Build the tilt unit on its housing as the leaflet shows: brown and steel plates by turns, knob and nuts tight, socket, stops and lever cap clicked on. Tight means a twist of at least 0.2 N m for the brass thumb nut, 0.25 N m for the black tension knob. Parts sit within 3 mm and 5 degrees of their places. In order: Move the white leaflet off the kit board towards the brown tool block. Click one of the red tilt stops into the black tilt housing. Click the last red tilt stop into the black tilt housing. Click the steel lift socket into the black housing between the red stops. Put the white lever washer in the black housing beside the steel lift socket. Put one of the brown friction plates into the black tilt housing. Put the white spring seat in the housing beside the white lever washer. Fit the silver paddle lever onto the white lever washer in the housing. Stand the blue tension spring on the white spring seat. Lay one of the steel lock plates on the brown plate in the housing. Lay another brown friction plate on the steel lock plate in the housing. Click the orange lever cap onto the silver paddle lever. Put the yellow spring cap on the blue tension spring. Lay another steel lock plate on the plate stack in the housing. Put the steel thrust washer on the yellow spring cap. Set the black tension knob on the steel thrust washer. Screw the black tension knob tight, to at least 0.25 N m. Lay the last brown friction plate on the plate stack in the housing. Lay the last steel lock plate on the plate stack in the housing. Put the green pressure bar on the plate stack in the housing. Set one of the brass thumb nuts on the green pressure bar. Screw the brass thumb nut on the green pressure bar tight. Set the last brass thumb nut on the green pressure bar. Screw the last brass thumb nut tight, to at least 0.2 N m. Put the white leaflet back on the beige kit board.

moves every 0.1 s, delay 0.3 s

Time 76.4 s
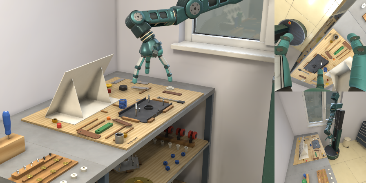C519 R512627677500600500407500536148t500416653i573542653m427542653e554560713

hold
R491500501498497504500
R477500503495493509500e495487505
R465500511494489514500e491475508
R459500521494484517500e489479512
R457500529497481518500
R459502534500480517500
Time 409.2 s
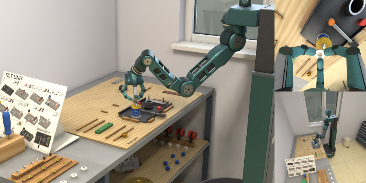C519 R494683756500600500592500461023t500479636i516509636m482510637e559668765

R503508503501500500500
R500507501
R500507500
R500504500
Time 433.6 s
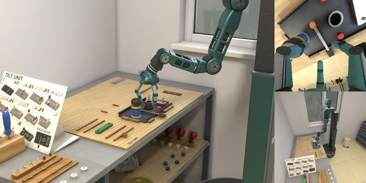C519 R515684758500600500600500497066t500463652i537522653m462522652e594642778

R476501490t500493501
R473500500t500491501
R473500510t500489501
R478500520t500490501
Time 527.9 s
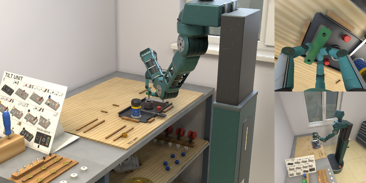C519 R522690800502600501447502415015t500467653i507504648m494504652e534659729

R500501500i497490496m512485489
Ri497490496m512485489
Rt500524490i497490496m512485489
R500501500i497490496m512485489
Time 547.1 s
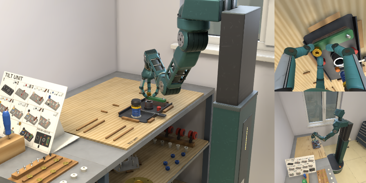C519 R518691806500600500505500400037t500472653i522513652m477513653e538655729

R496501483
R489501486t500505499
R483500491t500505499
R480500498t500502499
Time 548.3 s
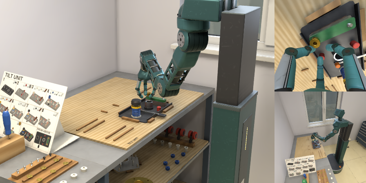C519 R511691804500600499505499400035t500474652i522513652m477513653e535654729

R515499497t500503499
R512500491t500504499
R508500487
R502500484t500503499
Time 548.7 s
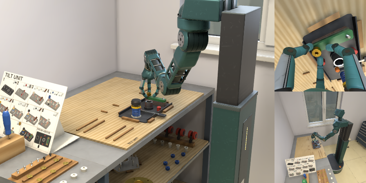C519 R517691806500600500505500400038t500470654i522513652m477513653e538655729

R496500484t500503499
R489500487t500504499
R483501491t500505499
R479500497t500503499
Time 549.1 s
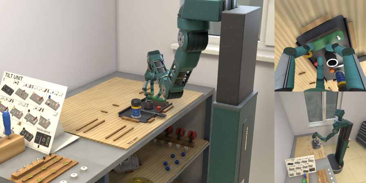C519 R520691800500600500504500400038t500471653i522513652m477513653e540658725

R479500504
R484501511t500496501
R491501516t500494502
R498501517t500492503
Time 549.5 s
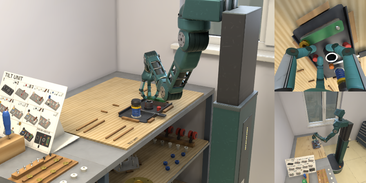C519 R513691798500600500505500400032t500480650i522513652m477513653e537658724

R504500517t500491503
R510500514t500492502
R515500510t500495501
R517500503
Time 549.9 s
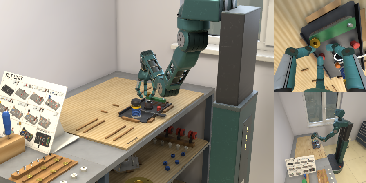C519 R511691805500600499505499400036t500473653i522513652m477513653e535654728

R515500497t500502500
R512500491t500503499
R508500487t500503499
R502500485t500504499
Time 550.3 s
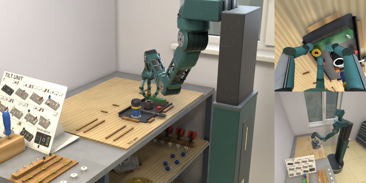C519 R517692806500600500505500400038t500470653i522513652m477513653e538655729

R496500485t500504499
R489500487t500505499
R483500490t500505499
R479500497
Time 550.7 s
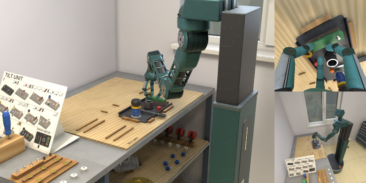C519 R519692800500600500504500400037t500471653i522513652m477513653e540658725

R480501504
R485501511t500496501
R491501516t500494502
R498501518t500492502
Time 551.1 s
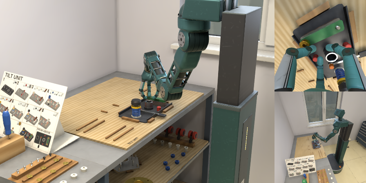C519 R512692798500600500505500400032t500480651i522513652m477513653e537658724

R504500518t500491503
R510500514t500492502
R515500510
R517500503
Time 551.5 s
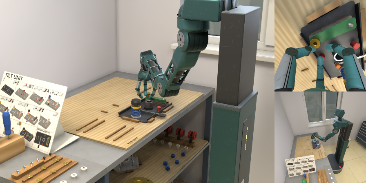C519 R511692805500600499505499400036t500473653i522513652m477513653e535654728

R515499497t500502500
R512500491t500503500
R508500487t500503499
R502500485t500504499
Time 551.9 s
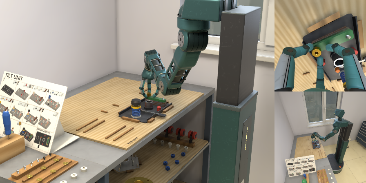C519 R517692806500600500505500400038t500470653i522513652m477513653e538655729

R496500484t500504499
R489500487
R483500491t500505498
R480500498
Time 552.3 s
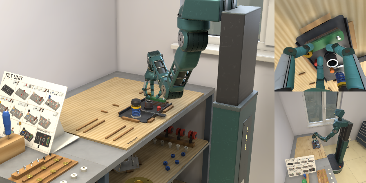C519 R519692800500600500504500400037t500472653i522513652m477513653e540658724

R480501504
R484501511t500495502
R490501516t500493503
R498501518t500492503
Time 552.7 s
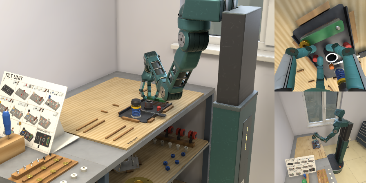C519 R513692798500600500505500400031t500480650i522513652m477513653e537658724

R505500517t500491503
R510500514t500493502
R514500511
R510500509
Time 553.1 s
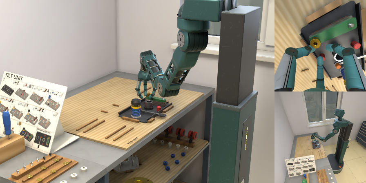C519 R511692804500600499505499400035t500474652i522513652m477513653e535655728

R503499508t500502499
R499499506t500503499
Rt500503499
hold
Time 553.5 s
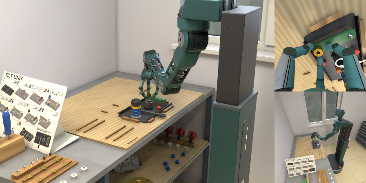C519 R515692808500600500505500400038t500470653i522513652m477513653e537653731

hold
R501499495500499500500
R502499492
R507500492501499499500
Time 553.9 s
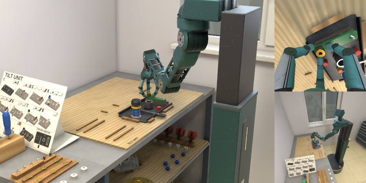C519 R514692809500600500505500400036t500473652i522513652m477513653e537652732

R512500493
R512500490t500502500
R508500486
R502500484499500500500t500504499
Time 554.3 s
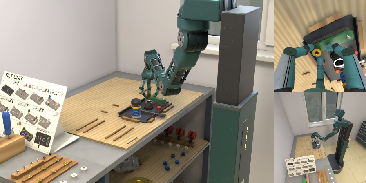C519 R517692806501600501506501400037t500472653i522513652m477513653e538655728

R496500484
R489500487t500504499
R484500491t500504499
R481500498
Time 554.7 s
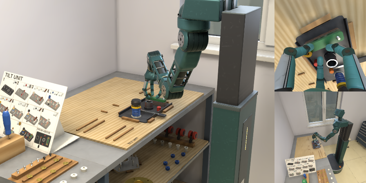C519 R520692800501600500506500400037t500472653i522513652m477513653e540658724

R481501504
R485501511t500496501
R490501516t500494502
R498501518t500492502
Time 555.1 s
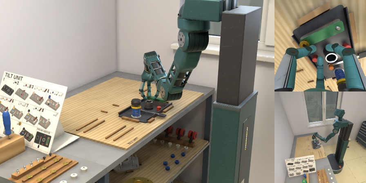C519 R513692798501600500506500400032t500480651i522513652m477513653e537658724

R504500518t500491503
R511500514t500492502
R515500511t500494502
R511500509
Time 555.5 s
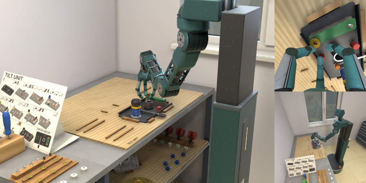C519 R511692804501600500507500400035t500475652i522513652m477513653e535655728

R503499508t500501500
R499498506501496500500t500504499
R499499503501493500500
R500500501500495500500
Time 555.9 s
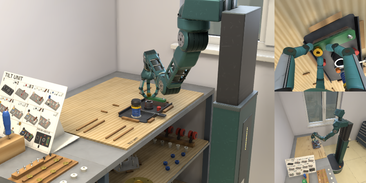C519 R515692808501600500507500400038t500470654i522513652m477513653e537653731

hold
hold
hold
Rt500503500i498499500m503498500
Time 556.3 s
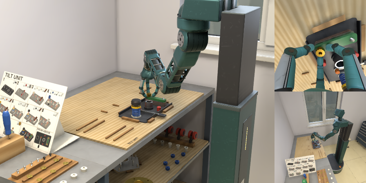C519 R515692809501600500513500401036t500473653i522513652m477513653e537653731

Rt500506500i496497500m505497500
Rm505497500
Rt500506500i495497500m505497500
Rt500506500i495497500m505497500
Rt500506500i495497500m501499500
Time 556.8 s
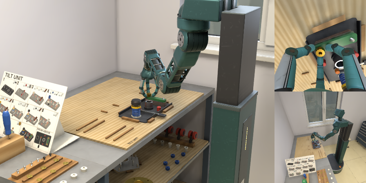C519 R515692809501600500513500401027t500478653i519511653m481511653e537653731

Rt500506497i493496496m508495496
Rt500516491i480488487m522487486
Rt500521487i474485481m528484481
R500499500i475486483
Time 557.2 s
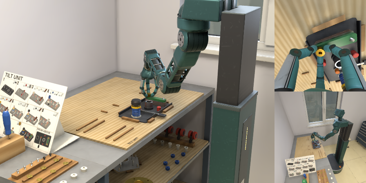C519 R515692809501600500513500401020t500482653i516509653m483510653e537653731

Rt500520489m526485483
Ri476486484
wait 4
R501497500
hold
Rt500522488i474485483m527484482
Rt500524486i471483479m530482478
Rt500527484i469482476m533481475
